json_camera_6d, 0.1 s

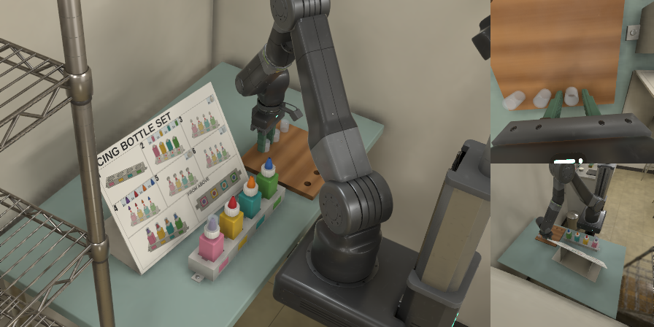R 57 -56 1911, -6 76 65, -52 53 -67, 37. Base. Camera 1242, 6 -75 -65
{"arm": {"position": [0.057, -0.056, 1.911], "rotation": [0.851, 0.381, -0.362, -0.522, 0.532, -0.667], "gripper": 0.037}, "base": [0.000, 0.000, 0.000]}

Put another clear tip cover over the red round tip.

{"arm": {"position": [0.057, -0.057, 1.911], "rotation": [0.851, 0.381, -0.362, -0.522, 0.532, -0.667], "gripper": 0.000}, "base": [0.000, 0.000, 0.000]}
